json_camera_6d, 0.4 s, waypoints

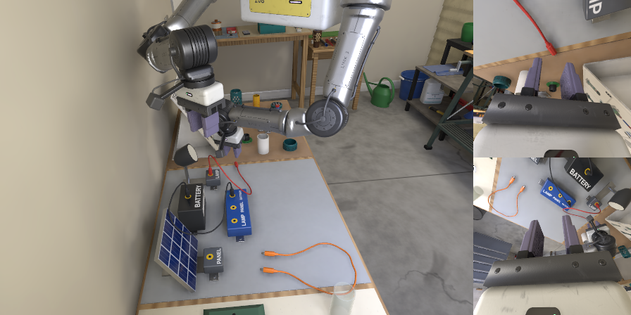R -72 -69 692, 6 82 57, -75 -34 57, 32. L -15 -24 1119, 16 66 73, -90 -20 38, 32. Base. Camera 697, -6 -82 -57
{"right": {"position": [-0.072, -0.069, 0.692], "rotation": [-0.657, 0.463, -0.594, -0.751, -0.339, 0.567], "gripper": 0.032}, "left": {"position": [-0.015, -0.024, 1.119], "rotation": [-0.395, 0.722, -0.568, -0.904, -0.196, 0.380], "gripper": 0.032}, "base": [0.000, 0.000, 0.000]}

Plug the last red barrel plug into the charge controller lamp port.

{"right": {"position": [-0.072, -0.069, 0.692], "rotation": [-0.657, 0.463, -0.594, -0.751, -0.339, 0.567], "gripper": 0.032}, "left": {"position": [-0.003, -0.008, 1.135], "rotation": [0.031, 0.752, -0.658, -0.998, 0.059, 0.020], "gripper": 0.032}, "base": [0.000, 0.000, 0.000]}
